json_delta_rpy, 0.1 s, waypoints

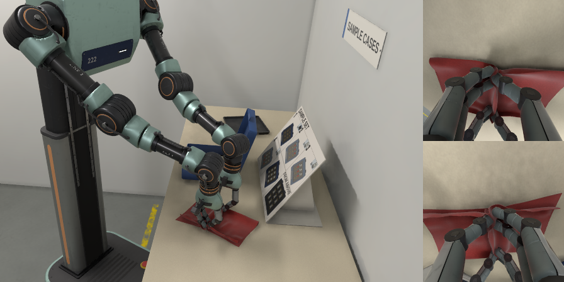R 562 -47 24, -5 14 -99, -100 2 5, 0, tips 0 -8 146, 12 6 147, -12 4 148. L 563 52 27, -5 -11 -99, 100 1 -5, 0, tips 0 6 146, 12 -8 147, -12 -6 147. Base. Camera 1024 -894 845, -43 77 -47, 86 51 5

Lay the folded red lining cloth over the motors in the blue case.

{"right": {"position": {"x": 13.2, "y": -3.7, "z": 35.9}, "rotation": {"roll": -0.5, "pitch": -0.1, "yaw": 0.4}, "thumb": {"thumb_x": 0.0, "thumb_y": 24.0, "thumb_z": -13.3}, "index": {"index_x": 0.0, "index_y": -16.5, "index_z": -8.0}, "middle": {"middle_x": 0.0, "middle_y": -19.9, "middle_z": -10.5}}, "left": {"position": {"x": 7.7, "y": 5.8, "z": 34.5}, "rotation": {"roll": -2.7, "pitch": 1.9, "yaw": 1.8}, "thumb": {"thumb_x": 0.0, "thumb_y": -23.3, "thumb_z": -13.4}, "index": {"index_x": 0.0, "index_y": 19.4, "index_z": -9.7}, "middle": {"middle_x": 0.0, "middle_y": 18.0, "middle_z": -9.2}}, "base": {"forward": 0.0, "left": 0.4, "turn_left": 0.0}}
